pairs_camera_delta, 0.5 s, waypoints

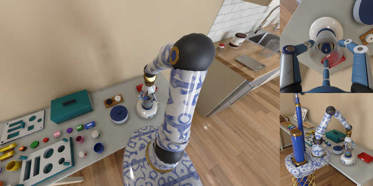R 58 30 774, 0 60 80, -69 -57 44, 74, tips 0 -44 146, 38 22 146, -41 23 146. Base. Head -17 53. Camera 829, 0 -61 -80

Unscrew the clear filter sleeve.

position x=+1 y=-2 z=-1 rotation rx=+0.1 ry=-37.5 rz=-48.5 grip=-15 thumb thumb_x=+0 thumb_y=+22 thumb_z=-6 index index_x=-27 index_y=-16 index_z=-10 middle middle_x=+29 middle_y=-16 middle_z=-9 | base forward=+0 left=+0 turn_left=+0.0
